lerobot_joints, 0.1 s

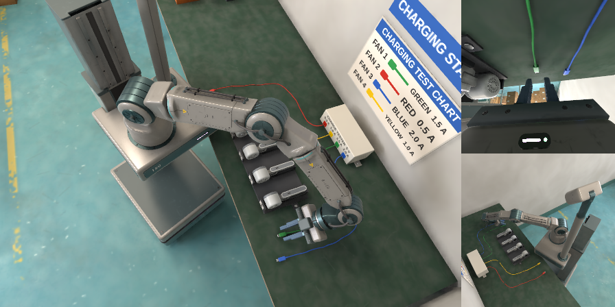R joints -34 71 -24 57 -5 86 137, 613 130 42, -30 -60 -74, 90 -45 0, 24. Torso joints 480. Base. Camera 592 -161 991, -30 32 -90, 65 76 6
{"j1.pos": -34.0, "j2.pos": 71.4, "j3.pos": -24.3, "j4.pos": 56.6, "j5.pos": -5.3, "j6.pos": 86.2, "j7.pos": 137.2, "grip.pos": 22, "t1.pos": 480.2, "forward.pos": 0.0, "left.pos": 0.0, "turn_left.pos": 0.0}

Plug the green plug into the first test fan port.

{"j1.pos": -34.1, "j2.pos": 73.6, "j3.pos": -24.0, "j4.pos": 54.9, "j5.pos": -4.9, "j6.pos": 85.8, "j7.pos": 137.8, "grip.pos": 22, "t1.pos": 480.3, "forward.pos": 0.2, "left.pos": 0.0, "turn_left.pos": 0.0}
